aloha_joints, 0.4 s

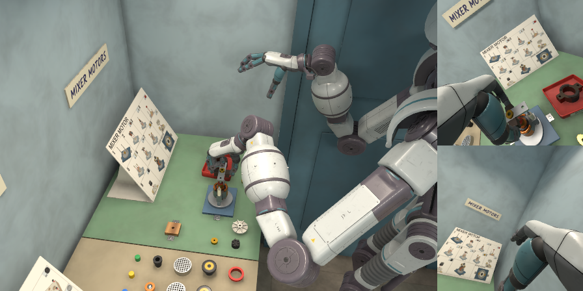R joints 39 6 -23 135 0 -89 24, 628 -8 423, 54 21 -81, 82 9 57, 119, tips 21 -14 152, 30 130 154, 6 130 154. L joints 41 45 -38 121 22 -97 66, 621 243 170, 0 0 -100, -92 -39 0, 34, tips 22 -20 153, 22 -93 154, 9 -55 79. Torso joints 556. Base. Camera 86 1158 1156, 40 -66 -63, -85 -52 1
[0.715, 0.779, -0.669, 2.114, 0.377, -1.697, 1.155, 0.28, 0.022, -0.020, 0.153, 0.022, -0.093, 0.154, 0.009, -0.055, 0.079, 0.676, 0.096, -0.399, 2.352, 0.007, -1.546, 0.412, 1.00, 0.021, -0.014, 0.152, 0.030, 0.130, 0.154, 0.006, 0.130, 0.154, 0.556, 0.000, 0.000, 0.000]

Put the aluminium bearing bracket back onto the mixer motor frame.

[0.717, 0.778, -0.662, 2.100, 0.395, -1.686, 1.146, 0.16, 0.023, -0.033, 0.152, 0.023, -0.080, 0.153, 0.009, -0.055, 0.079, 0.676, 0.096, -0.399, 2.351, 0.007, -1.545, 0.413, 1.00, 0.021, -0.014, 0.152, 0.030, 0.130, 0.154, 0.006, 0.130, 0.155, 0.556, 0.000, 0.000, 0.000]
